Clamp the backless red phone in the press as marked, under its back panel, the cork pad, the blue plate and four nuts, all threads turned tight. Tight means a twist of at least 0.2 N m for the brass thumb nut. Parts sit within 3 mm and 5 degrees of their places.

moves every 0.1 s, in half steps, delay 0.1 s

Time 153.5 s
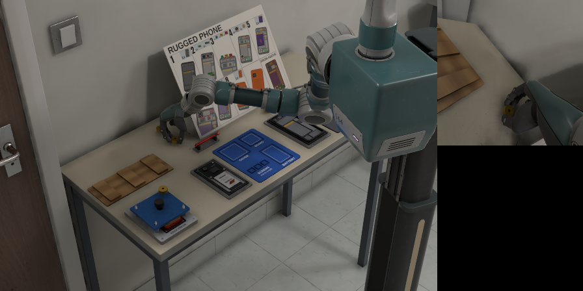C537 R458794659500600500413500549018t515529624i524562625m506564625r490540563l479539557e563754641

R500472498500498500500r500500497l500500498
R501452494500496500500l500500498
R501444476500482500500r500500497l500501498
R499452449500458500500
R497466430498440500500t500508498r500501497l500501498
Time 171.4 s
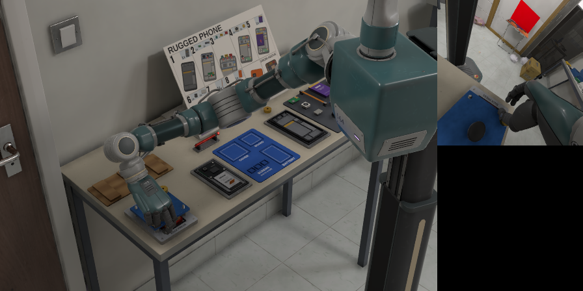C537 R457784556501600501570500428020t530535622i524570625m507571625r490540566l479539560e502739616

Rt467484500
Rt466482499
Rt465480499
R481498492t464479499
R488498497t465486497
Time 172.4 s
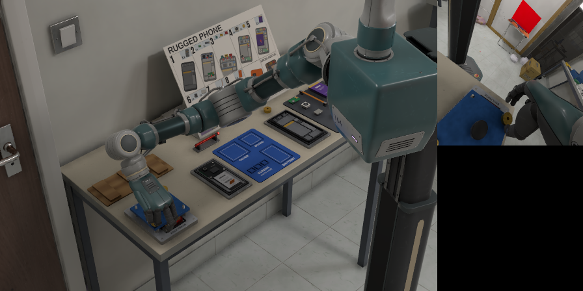C537 R458784557499600500571500429043t506512624i524570625m507571625r490540566l479539560e503739619

R528492502t512515500
R516488510t508518498
R489492514t505513498
R467498511t499501500
R462500498t497496501
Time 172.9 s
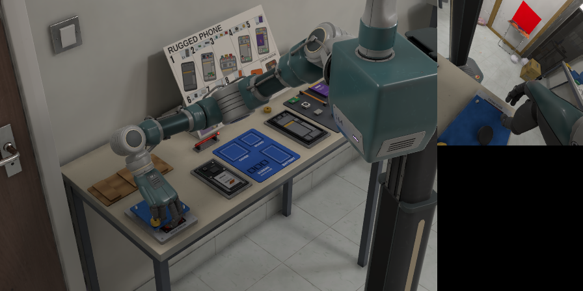C537 R459782560500600500571500429026t519529623i524570625m507571625r490540566l479539560e505739622

R470500489t496494501
R486498491
R497496497
R502498500
hold
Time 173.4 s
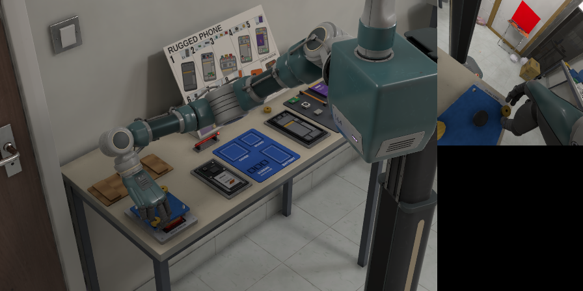C537 R453782559500600500571500429032t515524624i524570625m507571625r490540566l479539560e501737617

hold
hold
R510506490
R520510484
R525508489
R527502498
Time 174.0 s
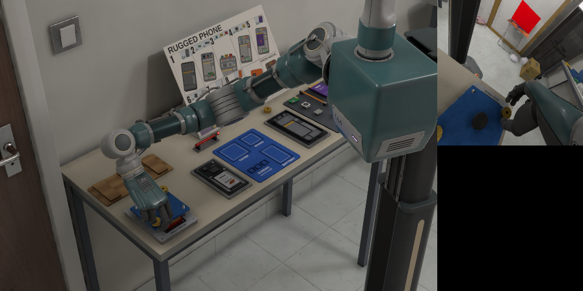C537 R454784557500600500571500429035t515521625i524570625m507571625r490540566l479539560e501738617

R527500498t500507499
R526498492t501510499
R522498482t503513498
R520498476t503517498
R508498471t500519497
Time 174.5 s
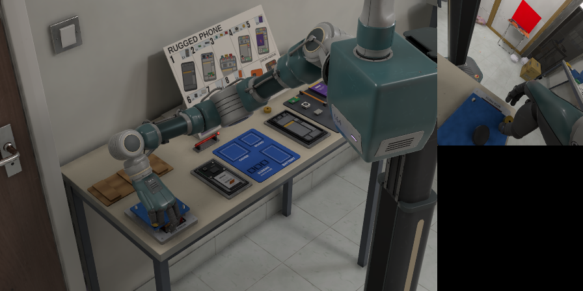C537 R459784557500600500570501429043t516512625i524570625m507571625r490540566l479539560e504740620

R503498468t498523497
R505492468t493518497
R509486469t492518497
R490486469t490519497
R465496484t495499500
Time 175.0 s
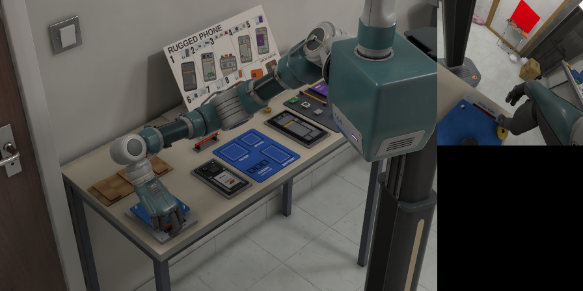C537 R461783550500600500570500429022t517533622i524570625m507571625r490540566l479539560e502740614

R455500508t498491502
R462498533t499489502
R484496546
R502496548
R510500531t500498500
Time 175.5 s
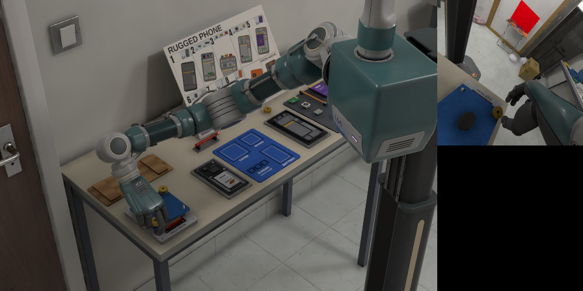C537 R452782554500600500571500429030t515525624i524570625m507571625r490540566l479539560e499737614

R506498511
hold
hold
hold
hold
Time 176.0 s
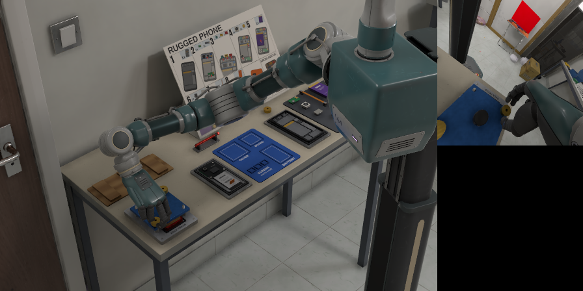C537 R453782559500600500571500429032t515523624i524570625m507571625r490540566l479539560e501737617

R504500499500498500500t500501500
R504500499500496500500t501507499i500497500m500497500r500500499l500500499
R502500498500496500500t500502500i500499500m500499500r499500500l501500500
R502500498500496500500t501508498i499496499m500496499r500500498l500501499
R502502498500496500500t499497501i500501500m500500501r500500501l500500501
R502504498500496500500
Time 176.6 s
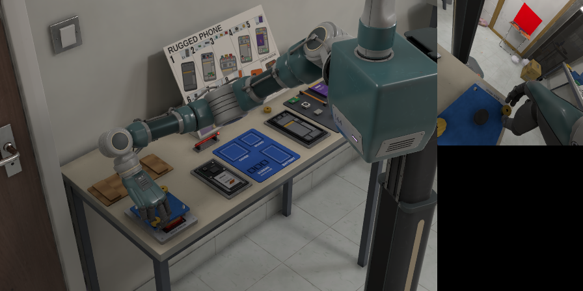C537 R453783559500600500573500432024t516528623i523567625m507568624r490540565l478539559e500737616

R502504498502496500500t499495502r500500501
R502504498502496500500t500498501m500501500
R502502500500496500500
Rt500501499
R502498500500498502500
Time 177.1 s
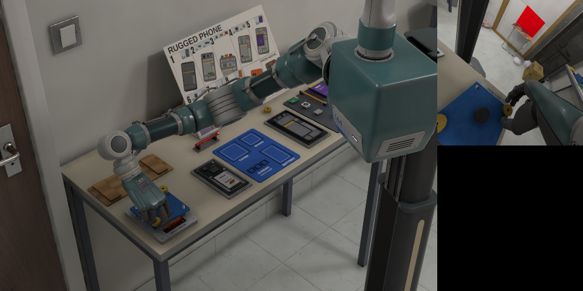C537 R453784559500600500575500434030t515524625i524569625m507569625r490540566l478539560e500737615

hold
hold
hold
R502498498500502498500t500504500i500496500m500495500
R504500499500506498500
R504500499500508500500i500496500m500495500
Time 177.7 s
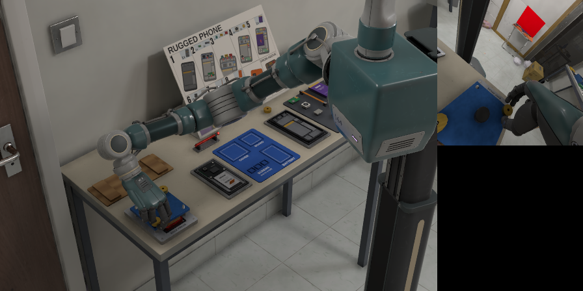C537 R453784559500600500575500434026t515526624i524568625m507567625r490540566l478539560e500737615

R504500499500510500500t500499500i500496500m500494500
R502498498500518500500i500496500m500495500
R502498498500530500500i500496500m500499499
R502500500500558502500i500495500
R502500500500588502500t501506499i499498499m499495498r500500499l501500499
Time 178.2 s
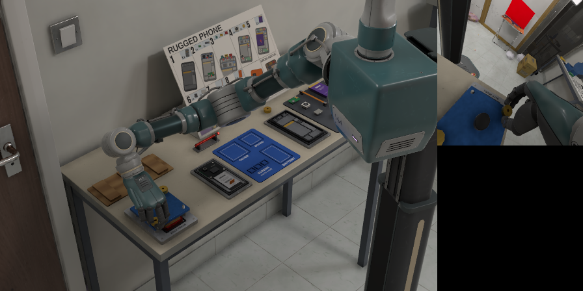C537 R453784558500600500554500416022t514526624i524562626m507563625r490540566l478539560e505740621

R502500502500602500500t502513497i499495498m499492498r500500497l501500497
R500498500500604500500t502519495i498493497m499489496
R500498500502604502500t503517495r500500497
R500498500502606502500t503516496m500488495r500500497l501501497e568530525
R500498500500606502500t505515496i499492498
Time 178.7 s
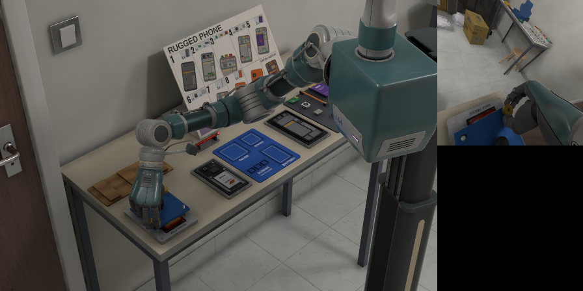C537 R453784559500600500473500404017t512530623i524562625m506563626r490540563l479539557e519746632

R500498500500606502500r500500497e563548475
R502496500502606502500t508515496m499488495r500500497l500500498
R502496502502602500500
R500496502502574502500t510515496i498494498r500501497l500500498
R504496501502542502500
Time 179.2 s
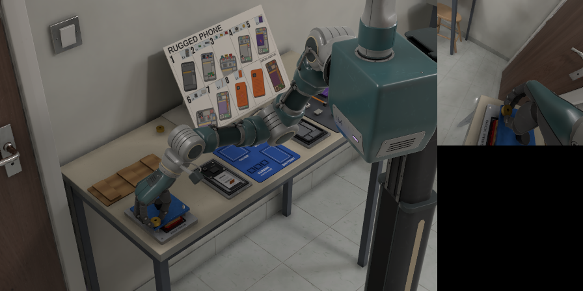C537 R453784559500600499407500463016t510530623i525561625m507561625r490540559l479540553e534758623

R504498499502520500500t511515496i497492497m499490496l500501498
hold
Rt511515496r499501499
Ri498489496m500494497l500501499
hold
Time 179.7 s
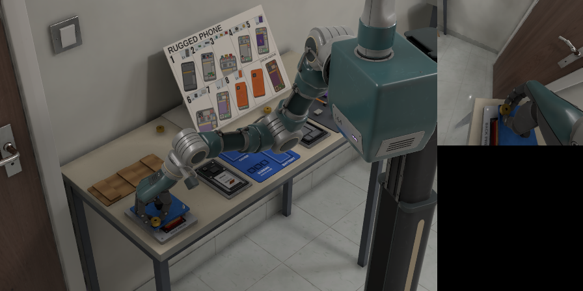C537 R452784560499600500403499476015t513530624i524563625m506557624r490541556l478541551e537761618

Rm500496498r500502499
R506498493500502500500
R506498493500520500500
R506498493500540500500
R506498493500546500500
R504498493500544498500
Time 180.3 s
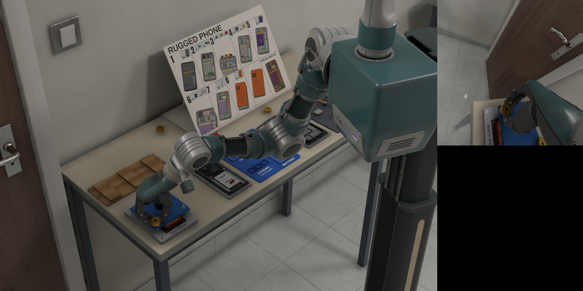C537 R453784560499600500400499500016t513530624i524563625m506559625r490543556l478542551e539763611

R503498495500530498500
R503498495500514500500t511515495m499493496
hold
hold
hold
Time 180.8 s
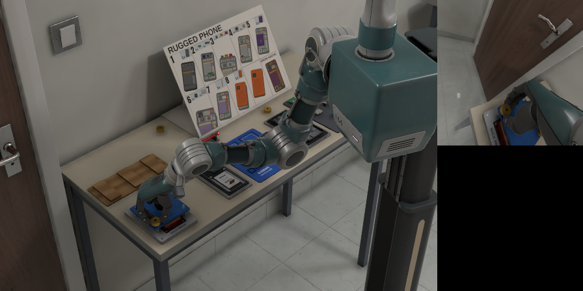C537 R453784560499600500401499514016t512530623i524563625m506559624r490543556l478542551e539765606

R503498495500496498500t506508498i499495498m500497499
R504498493500492500500t499500500i500499500m500501501
R504496493500482500500t499499500i500501500m500502501
R503492495500468500500t500498500i500501500m500502500
R501488494500440498500t501498500i500502500m500502500
R501486496500412498500t501497500i500502500m500502499
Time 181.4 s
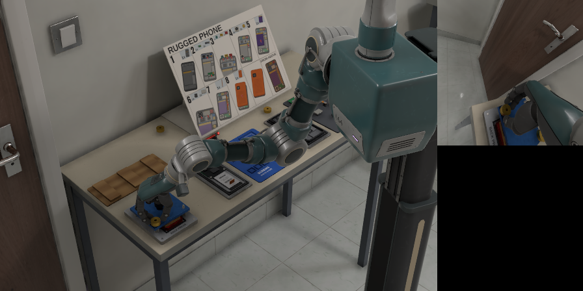C537 R453783559499600500400499501019t511528623i525565625m505561625r490543556l478542551e539764610

R500486498500396500500t502494500i500506500m501509500r500498504l500499503
R502490500498394500500t502495501i499505500r500499504
R502494498498394498500t502497501m501507501r500498507l501498506
R502496498498394498500t502499501l501499503e438446538
R500498498498394500500r500500504l500500502
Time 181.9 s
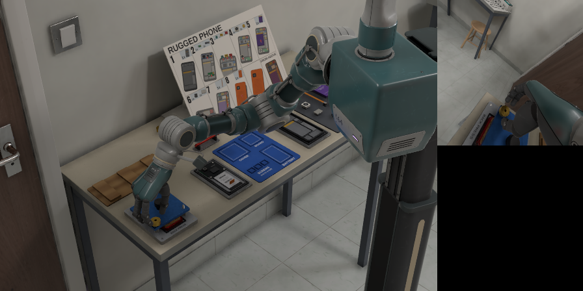C537 R453781559500600501444501417033t514522624i524571625m506571625r490541561l478540555e524748633

R502500498498394500500r500500502l500500502
R502498498498394498500r500500502
R502498498498394498500
R502498498498392498500r500500502l500500502
R502498498498398498500r500499501
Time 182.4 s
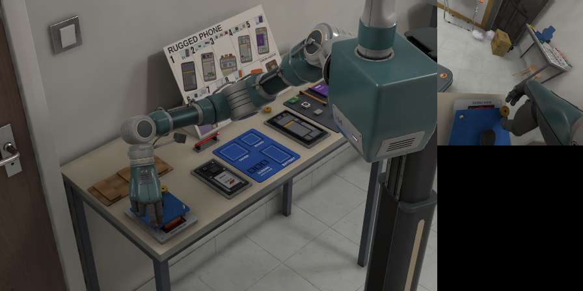C537 R453781559500600500527500404033t515522625i524571625m507571625r490541565l478539558e509741627

R502496498500428500500
R504498499500460500500l501500501
R504500501500482500500
R502498500500492500500
R502500500502498500500
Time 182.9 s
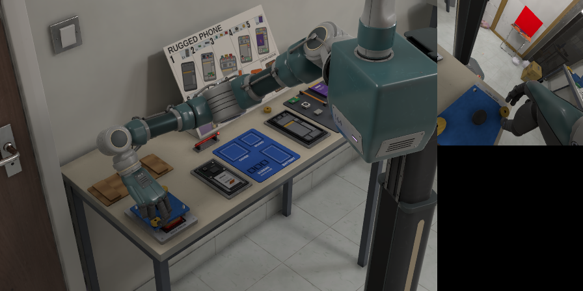C537 R453780559500600499575499434033t515522625i524571625m507571625r490540566l479539560e499735617

hold
hold
hold
Rt500507500i500494500m500495500
Rt500512500i500489500m500489500
Rt500513500i500488500m500488500
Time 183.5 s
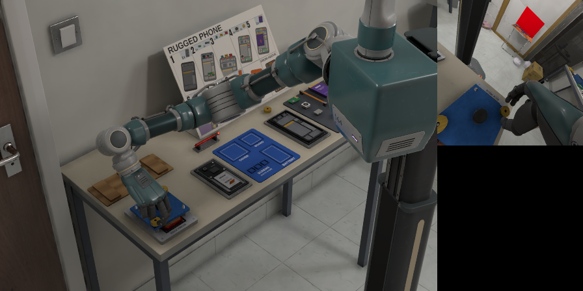C537 R453781559500600500575500434023t515528625i524566626m507566625r490540566l479539560e499735617

R502498498t500504499i500498500m500499500
Rt501514496i499493498m499494498r500501498l500500498
Rt500501500i500499500m500499500r500501500l500499500
Rt501511497i499493498m500493498r500500499l500500499
Rt502517493i498490497m500491496r500500497l500500498
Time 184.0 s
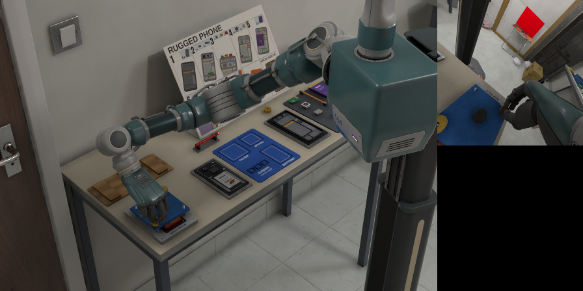C537 R453780559500600500575500434004t515539623i523558625m506559625r490541565l479539559e499735617

Rt500498500i500501500m500501500r500500501l500500501
Rt500503499i500498500m500499500r499500500l500500499
R504500499t499491503i501503501m500503502r500500503l500500502
R504502501t500498501i501500500m500500501r500500501
R502508502t501505499i500497499m500497499r500500498l500500499
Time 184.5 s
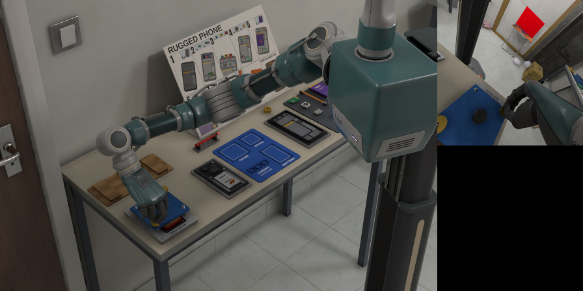C537 R453781559500600500575500434000t515541623i523556625m506556624r490540565l478539559e499735617

R499516504t500496501i500501500m500501501r500500501l501500500
R497520503500502500500i500502501r500500501
R494528507500506500500
R494534509502516500500t499493503i500503502l500500501
R494540509502528500500t500494502i500504501
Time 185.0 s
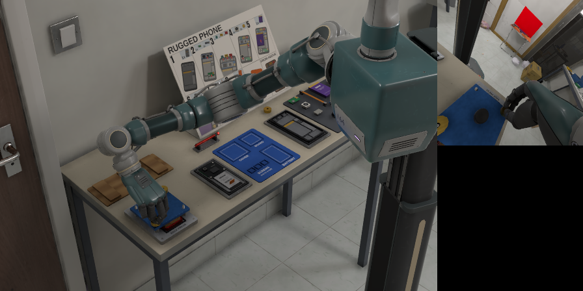C537 R453781559501600498573498432000t515542622i524556624m506556624r490540566l479539559e499735616

R494542509504544501500t500499500i500501500m500499500r500500499l500500499
R496542509504562501500t500502499i499498500m500497499r500500497l500500497
R498542510506574501500l501500497
R499542512506580501500t500506499i499495500m499495499r500500497
R499542512506582501500t501507498i499495499r500500497l501501497e571534549
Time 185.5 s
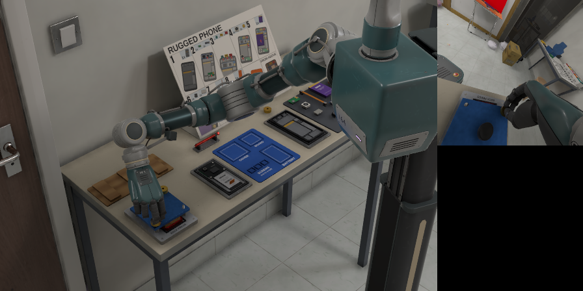C537 R453781559501600497532497405000t516543622i523556624m506555624r490540564l479539557e507740625

R501542515506584501500t501505498i499496499e572532543
R501540515506584501500t500501500i499498500m500499500r500500497e570528536
R503540513508582500500t500498500i499499500m500501500r500500497l500500498e566528527
R505540513508582500500t500496501i500500501e563532512
R507538514507582497500t500495502m500502501r500501499l500501499e563538494
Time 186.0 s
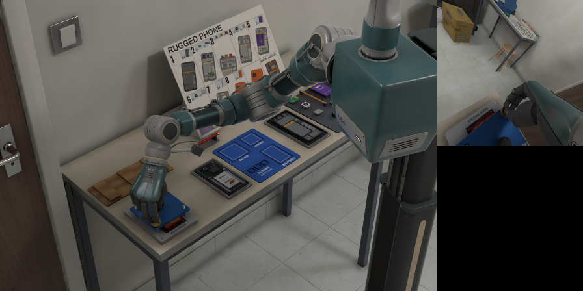C537 R453782559499600497453496412000t516545622i524556624m506554624r490540559l479540553e525748634

R508538512507582497500l500500501
R508538510507580495500t500499500i499498500m501500500
R510538510507572495500t500498500i499499500r499501500
R510538508507562495500t499496501m500501500
R508538510508544493500i499499501r500500501
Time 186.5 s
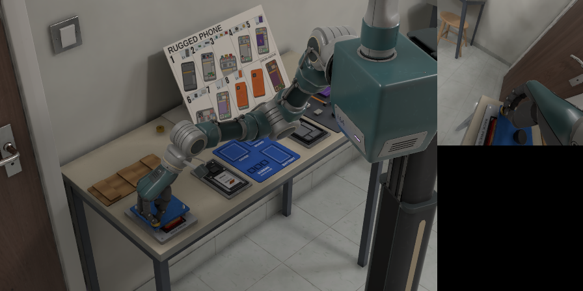C537 R454782559497600497411496455000t516544622i524557624m506555624r490541559l479540554e535756627

Rt500500501i499498500m500499500
R508538512t501501500m500498500r500501499l500501499
Ri499498500
Rt501499500i499498500m500499500l500501498
R504534509t500497501i499499500m500501500l500500499
R497528505t500490502i500506501m500508501r500499503l501499502
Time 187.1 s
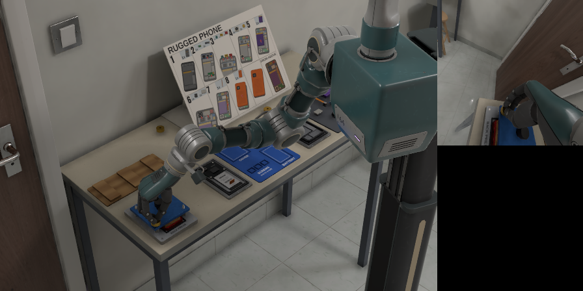C537 R454782559497600497406496467000t515544622i524556624m506554624r490542559l478541553e537760622

R493520503506500493500t500482502i500512501m500513501r500499504l500499504
R495510503505498495500t500479502i501513501m500514501r500500504l501497504
R500502502503496497500t498477503i501517502m500515502r500501503l501498503
R504496501502494498500t498478502i500511501r500500502l501499503
R502486498502470500500t499494500i499504500m500503500r500500502
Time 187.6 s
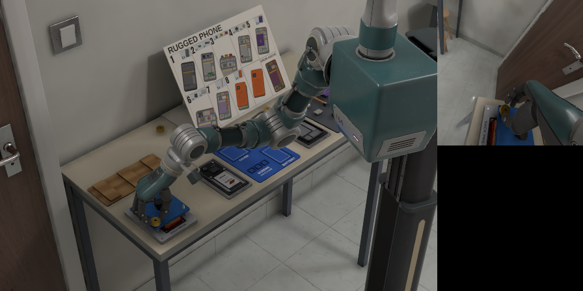C537 R453782559500600500406500465032t515523624i525570625m506571625r490542563l479538557e535759622

R503488497500432500500t500501500i499500500
R502494498500404500500t500504500i500498500m500498500r500499501l500501501
R502496500498396500500r500499501e446446551
R502498500498394500500
R503498497498394500500t500501500r500499501e435460496
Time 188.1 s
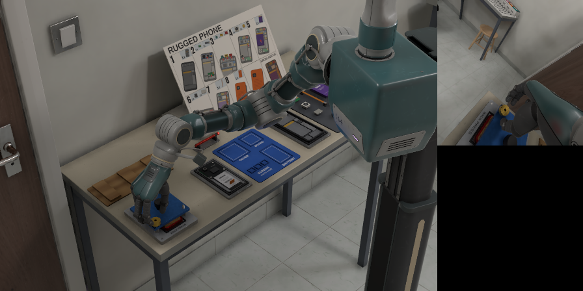C537 R453781559500600501452500412035t515522624i524571625m506571625r490541565l479539560e522747634

R501498496498394500500
R503498497498392498500
R502498498498394498500
R502498498498394498500
R502498498498412500500
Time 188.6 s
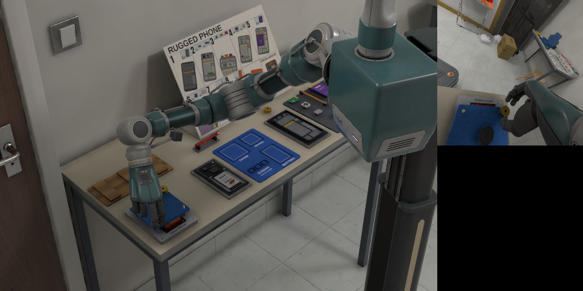C537 R453780559500600500545500411034t515522624i524571625m506571625r490540566l479539560e504738622

R502498498500444500500
R504498501500472500500
R504498501500488500500
hold
R502500498502500500500
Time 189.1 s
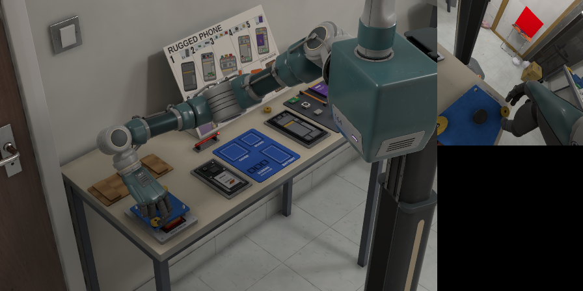C537 R453780559500600499575499434034t515522624i524571625m506571625r490540566l479539560e499735617

hold
hold
R502500498t500505500i500495500m500494500
Rt500511500i500489500m500488500
Rt500511500i500488500m500488500
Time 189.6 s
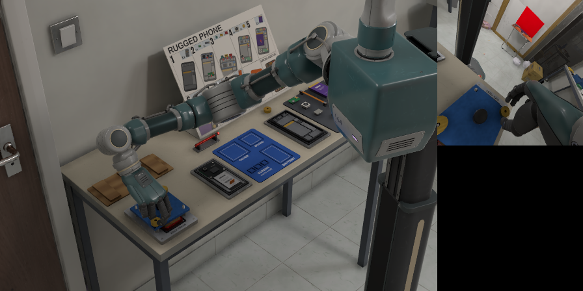C537 R453780559500600500575500434025t515526624i524567625m506566626r490540566l479539560e499735617

Rt500510500i500495500m500494500
Rt500503500i500495500m500496500
Rt500503500
Rt500505498i499496499m500495498r500500499l500500499
Rt500501500i499499500m500499500r500501500l500499500
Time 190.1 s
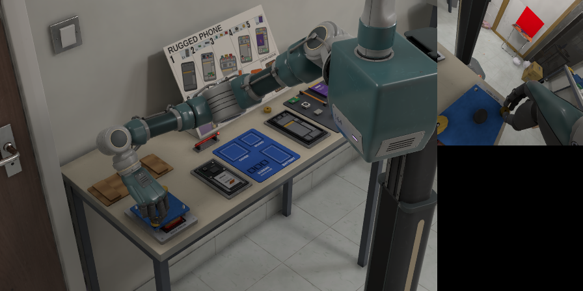C537 R453780559500600500575500434008t515535624i524558626m506558626r490540566l479539560e499735617

R502500498r500501500l500499500
R502504498t500499501r500500501l500500501
R500510500500498500500m500501500
R498518502
R497524505502502500500
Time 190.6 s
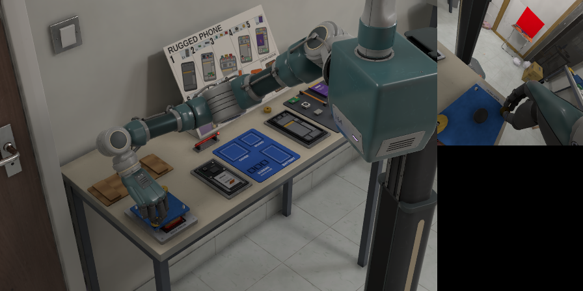C537 R453781559500600499576499435006t515536624i523558626m506557625r490540567l478539560e499735617

R494530507502506500500
R492536508502516500500i501499500
R493540511504528501500
R493542511504546501500t500499500m500500502
R495542511504564501500
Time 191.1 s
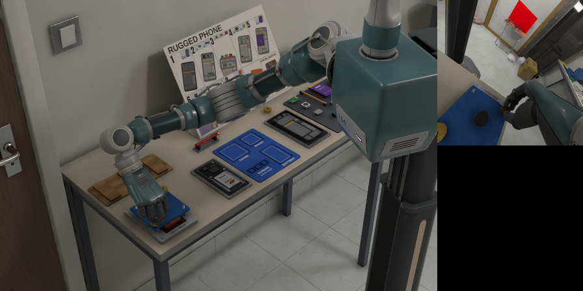C537 R453781559500600498566498425006t515537624i524558625m507558624r490540567l478539560e500736618

R497542512506574501500
R499542514506580499500i499499500m499500503l500500499
R499542514506584499500t500502499i499498499m499500501r500500499
R501542515506584499500t501507498i499496499m499499500r500500497l501500498
R501542515506584499500t503510497i499495498m499496499l501500497e566530533
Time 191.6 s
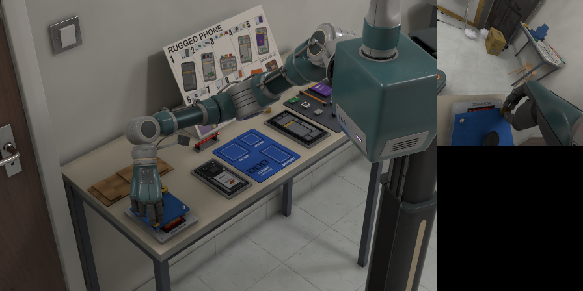C537 R454782559499600497496497400006t511537623i524556625m507560624r490540566l478539559e516743632

R499540514507584497500t505514496i498494498m499493499r500500497e565530523
R499540514507584497500t507518494i498493497m499489498r500500497l501500497e561532510
R498538516507584495500t509520493i498493497m498487498r500500497e561538495
R500538516505584495500m498487498r500500497l501501498
R500536516505584495500t512517494r500500497l500500498
